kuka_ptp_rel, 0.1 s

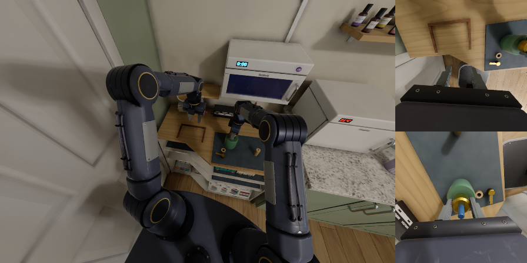R joints -30 68 -18 61 -2 60 115, 585 5 124, 0 0 -100, -100 4 0, 41. L joints -8 34 -10 85 -17 62 7, 521 239 233, 0 0 -100, 0 -100 0, 46. Torso joints 520. Base. Camera 43 29 787, 57 23 -79, 37 -93 0

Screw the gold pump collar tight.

R: PTP_REL {A1 -0.98, A2 0.38, A3 -2.17, A4 0.03, A5 2.39, A6 0.02, A7 8.85}
R: GRIP(31.1)
